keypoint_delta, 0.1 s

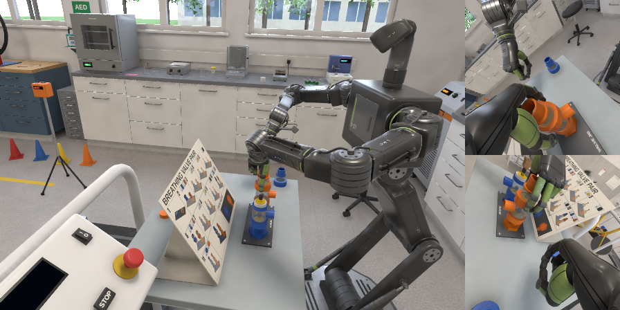R 137 582 1135, -1 100 0, -72 0 -70, 0, tips 18 41 103, 21 52 106, 7 46 60, -10 44 54, -22 43 49. L 121 552 944, 0 100 -1, -15 -1 -99, 64, tips 15 -7 124, 24 -87 126, 6 -86 125, -10 -40 66, -21 -39 60. Base. Camera 692, 1 43 90, 100 -3 0

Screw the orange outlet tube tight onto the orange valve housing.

R500500501503501502497501496t499496501i498503502m500499504r500499503l501499503 L501499500527500508470499494t500495500i499502500m500502500r500500500l501500500 B500500500
